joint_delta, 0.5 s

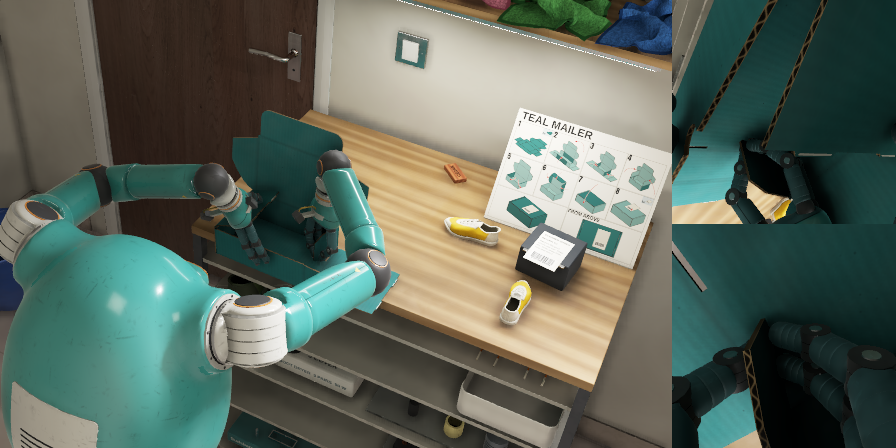R joints 79 31 -49 67 74 -101 -13, 546 -97 899, -10 6 -99, 50 87 0, 0, tips 0 -17 144, 12 -1 144, -12 1 145. L joints 71 35 -49 119 -135 98 109, 475 19 966, 51 -17 -84, 78 51 37, 126, tips 0 77 144, 12 -74 147, -12 -75 146. Torso joints 471. Base. Camera -824 -768 2261, 70 32 -64, 46 -89 6

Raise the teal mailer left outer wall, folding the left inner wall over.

R493498497490498507494500t500505499i500500500m500495499 L514550476503582457347492t500495503i500501500m500502501 T498 B500500500
